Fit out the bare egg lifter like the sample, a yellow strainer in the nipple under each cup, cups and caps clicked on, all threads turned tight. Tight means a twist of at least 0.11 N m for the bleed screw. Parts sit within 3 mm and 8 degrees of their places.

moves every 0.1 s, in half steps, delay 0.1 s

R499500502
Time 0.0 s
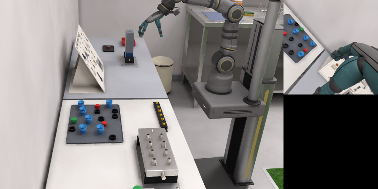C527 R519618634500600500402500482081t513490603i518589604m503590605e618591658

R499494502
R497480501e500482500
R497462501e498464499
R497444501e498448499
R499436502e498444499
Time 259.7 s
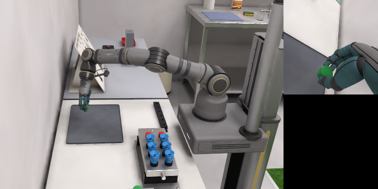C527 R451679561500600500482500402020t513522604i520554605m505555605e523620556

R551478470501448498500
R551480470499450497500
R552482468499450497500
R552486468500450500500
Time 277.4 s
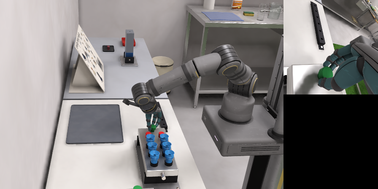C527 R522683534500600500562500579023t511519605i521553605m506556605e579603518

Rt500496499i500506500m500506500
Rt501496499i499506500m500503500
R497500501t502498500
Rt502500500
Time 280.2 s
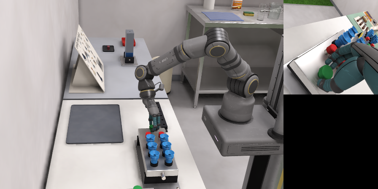C527 R522683534500600500540500408032t513517604i520561605m505562605e572595536

R499498504499372497500
R499498502499414497500
hold
hold
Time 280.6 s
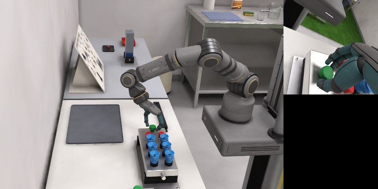C527 R522683534500600500591500459032t513517604i520561605m505562605e567603532

Rt500504500i500497500m500496500
Ri500496500m500495500
Rt500504500
Rt500503500i500496500m500495500
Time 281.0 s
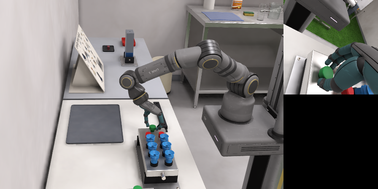C527 R522683534501600500593499464027t513519604i520559605m505559605e567603532

Rt500503500i500496500m501500500
Rt500499500i500496500
Ri500496500
Rt500504500i499499500m500497499
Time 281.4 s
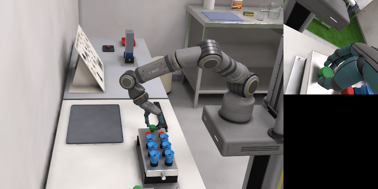C527 R522683534501600500593499464024t513520604i520555605m506558605e567603532

Rt501517496i499493498m499491497
R497500501t502524492i498490496m499487495
R497500501500518500500i498489496
R500500500499560502500t502523492i498488496m499487495
R501500498499602502500t502524491m499485495
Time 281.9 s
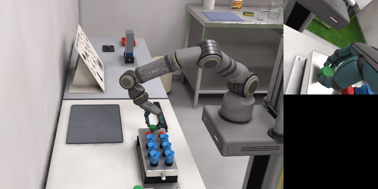C527 R522683534501600500593499463019t513524604i520554605m505556605e567603532

R501500498500632500500t502527489i498486495m499484494
R498500499500644500500t502530487i498485495m500483493
R496500499500648500500t502530486
R496500499500648500500i497485494e568440509
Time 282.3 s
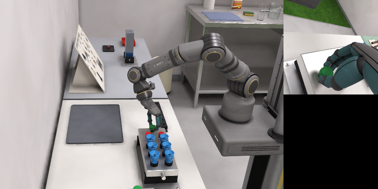C527 R523683534500600500552500415018t514524604i520553605m505556605e571597535

R496500501500648500500m498483492
R496500501500648500500
R493500502500648500500
R493500502500648500500
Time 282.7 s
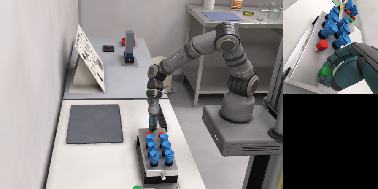C527 R523683533500600500472500404018t514523604i520553605m506555605e583587537

R492500504500648500500
R492500504500648500500
R494502506500648500500
R496500507500648500500t499532486i498487495m500486494
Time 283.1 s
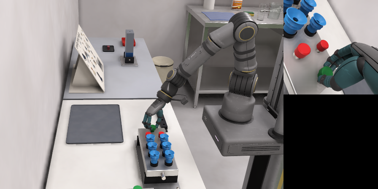C527 R522683533500600500410500456018t515522604i520552605m505554605e597579543

R496500507500648500500
R498500508500646500500
R498500508502646501500
R498500508503648499500
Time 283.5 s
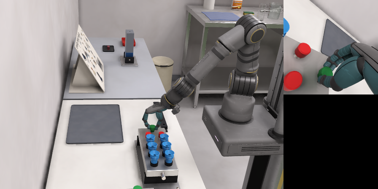C527 R522683533500600499407500537018t515522604i520552604m506554605e601580536

R500502506501648498500
R500502506501648498500
R502502507500646500500
R503502505501646498500
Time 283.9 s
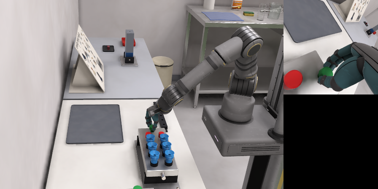C527 R521683534500600500465500594018t514522604i520551604m506554605e595589523

R503502505501646498500
R501502503501630498500
R501502503501586498500
hold
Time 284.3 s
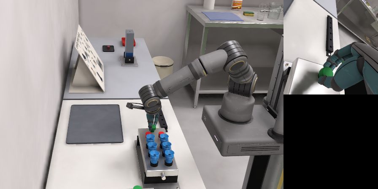C527 R522683534500600500545500589018t513522604i520551604m507555605e582600518

R501502503500514500500
Rt502532486i498489496m498485493
hold
Rt502528489i499490497m498487494
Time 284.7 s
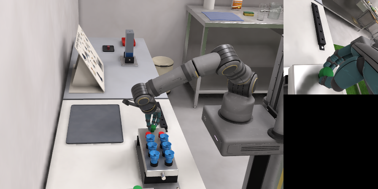C527 R522683534500600500561500579018t512522604i520551604m506555605e578603518

Rt500512497i499496499m500494498
Rt500499500i500501500m501500500
Rt500499500m501501500
Rt500499500i500502500m501502500
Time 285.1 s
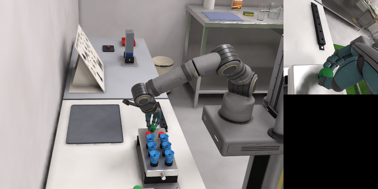C527 R522683534500600500561500579021t512520604i520552605m506555605e578603518

Rt500499500i500503500m500503500
Rt500497499i500505500m500505500
Rt500496499i500507500
Rt500497500m499503500
Rt500499500
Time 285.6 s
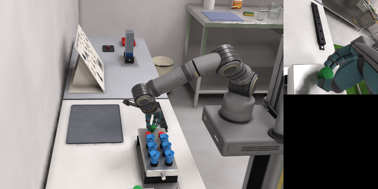C527 R522683534500600500561500579029t512517604i520557605m506560605e579603518

R499498502500496500500t500501501
R499498502500462500500
R497498501500418500500
R498498499500380500500i500501501
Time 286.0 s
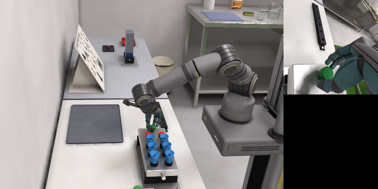C527 R522683534500600500557500582032t512516605i520561605m506561605e579602518

R498498499500360500500
R500498500500354500500
R500498500500352500500
R501498498500352500500
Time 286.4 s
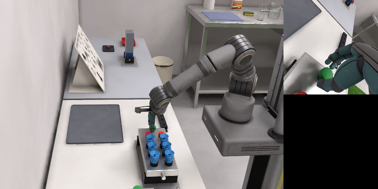C527 R521683534500600500489500599032t512517605i520562606m505561605e591592520

R501500498500354500500
R501502498500354500500t500501499
R503502499500354500500
R503502499500354500500
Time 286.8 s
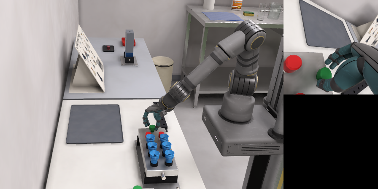C527 R521683534500600500419500559033t513516605i520562606m505561605e600582532

R503500499500354500500
R503500499500354500500
R502498501498354499500
R503498503498354499500
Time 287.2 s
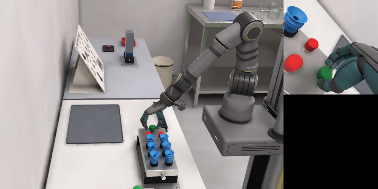C527 R522683533500600501402500480032t513517604i520562606m505561605e600579542

R503500505499354497500
R502500507501354498500
R500502506501354498500e400564466
R499502508501354498500
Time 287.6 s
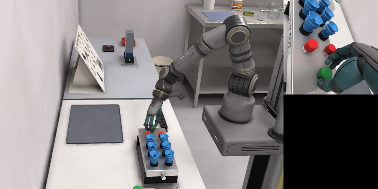C527 R522683533499600501449500414032t513517604i520562606m505561605e588583540

R498502506499354497500
R498500506499354497500
R499500504499354497500
R501500504499354497500
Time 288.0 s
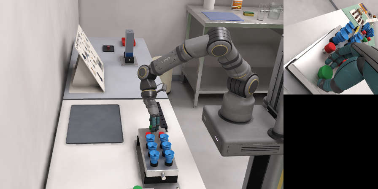C527 R522683534499600501530501405032t513517604i520562606m505561605e574594536

R499500504501358498500
R499498504500392500500
R497498501500438500500
hold
